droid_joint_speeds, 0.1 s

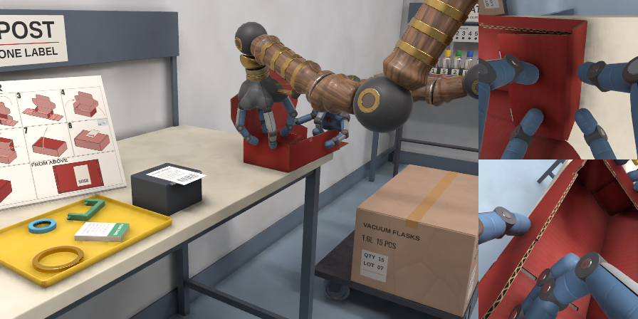R joints 55 17 -57 79 74 -87 -2, 620 -108 892, 4 87 -50, 100 -3 3, 152, tips 0 -53 178, -25 0 112, -1 118 173, 17 0 147. L joints 29 22 -44 95 35 -103 -23, 651 102 946, 0 -34 -94, -69 68 -24, 63, tips 0 42 179, 41 -1 178, -1 -41 178, -42 0 179. Torso joints 533. Base. Camera -36 1197 1264, 56 -78 -29, -81 -59 0

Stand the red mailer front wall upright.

[0.00, 0.00, 0.00, 0.00, 0.00, 0.00, 0.00, 0.30, 0.000, 0.000, 0.000, 0.000, 0.000, 0.000, 0.000, 0.000, 0.000, 0.000, 0.000, 0.000, -0.11, 0.07, -0.12, -0.05, -0.26, -0.06, 0.14, 0.66, 0.000, 0.000, 0.000, 0.008, 0.008, 0.010, 0.000, 0.000, 0.000, 0.000, 0.000, 0.000, 0.000, 0.000, 0.000, 0.00]
